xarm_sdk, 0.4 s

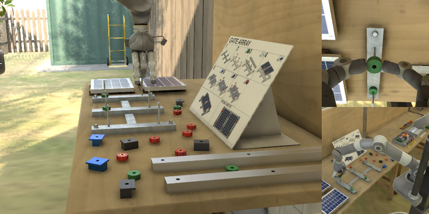R 594 410 97, 0 0 -100, 17 -98 0, 24, tips 0 -26 158, 30 111 167, 0 21 160, -30 111 168. Base. Camera 703 -1070 348, -2 97 -25, 100 2 -1
arm.set_servo_cartesian([594.2, 410.4, 97.0, 180.0, -0.2, 10.0])
arm.set_gripper_position(135)
arm.move_thumb(0.0, -26.5, 157.7)
arm.move_index(30.3, 111.3, 167.2)
arm.move_middle(0.0, 20.9, 159.5)
arm.move_ring(-30.3, 110.7, 167.8)
base.move(0.0, 0.0, 0.0)

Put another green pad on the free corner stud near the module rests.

arm.set_servo_cartesian([593.8, 410.2, 61.2, 180.0, -0.2, 10.1])
arm.set_gripper_position(53)
arm.move_thumb(0.0, -25.7, 156.9)
arm.move_index(30.3, 111.4, 167.2)
arm.move_middle(0.0, 18.5, 158.7)
arm.move_ring(-30.3, 111.5, 167.4)
